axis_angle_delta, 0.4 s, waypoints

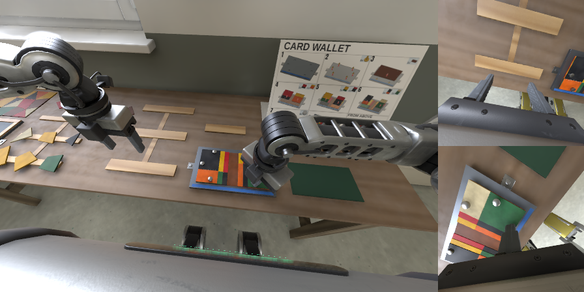R 283 -82 40, 1 0 -100, -75 -66 -1, 0. L 314 275 123, 0 1 -100, -3 -100 -1, 72. Base. Head 5 54. Camera 111 7 435, 59 6 -81, 10 -100 0

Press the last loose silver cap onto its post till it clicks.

right position: 0.0 -0.1 0.7; rotation: -0.18 0.93 -0.33 0.6
left position: 0.2 0.0 0.0; rotation: 0.13 0.99 -0.06 0.2
base: 0.0 0.0 0.0
head: -0.1 -0.1
